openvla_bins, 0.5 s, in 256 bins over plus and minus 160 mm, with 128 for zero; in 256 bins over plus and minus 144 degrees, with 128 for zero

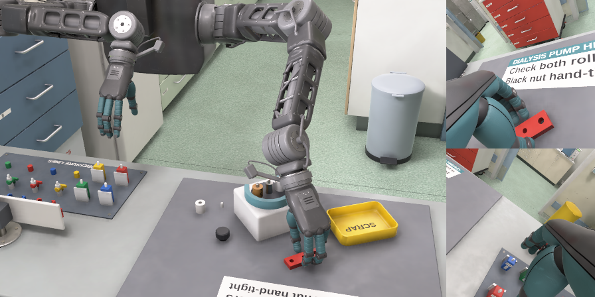R -238 -66 1271, 3 86 50, -27 49 -83, 96, tips 15 -12 123, 21 106 124, 4 106 125, -13 107 122. L 163 212 1059, 4 86 50, -41 -44 79, 27, tips 15 -25 124, 24 -66 126, 6 -67 125, -10 -43 56. Camera 753, -3 -86 -50

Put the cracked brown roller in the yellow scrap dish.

128 128 128 128 128 128 255 128 128 128 128 128 128 128 128 128 128 128 128 117 73 112 128 127 127 68 127 124 128 128 130 127 128 131 128 128 130 135
